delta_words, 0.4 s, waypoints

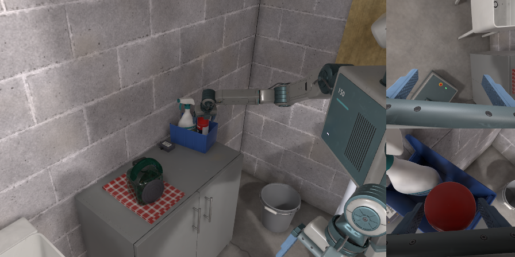R 81 912 1511, -8 90 43, 98 0 20, 91. L 238 586 378, -32 95 2, -62 -22 75, 110. Camera 1074, 2 54 84, 100 -3 0

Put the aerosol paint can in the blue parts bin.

R right 10 up 83 near 38 tipaway 0 open 9 L right 1 tipaway 0
